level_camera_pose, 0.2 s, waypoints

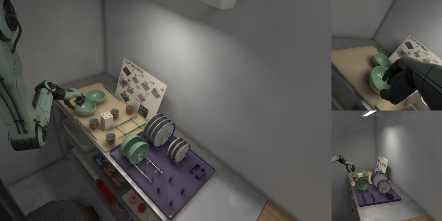R -424 829 959, 10 98 15, 52 -18 84, 23, tips 19 35 148, 31 77 150, 8 77 149, -13 49 79. Base. Camera 1729, 10 63 77, 99 -16 0
R394707490510598515552482584023t500500500i500500500m500500500r500500500 B500500500

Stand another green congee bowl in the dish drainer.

R394710490509599514552483584023i500499500m500499500
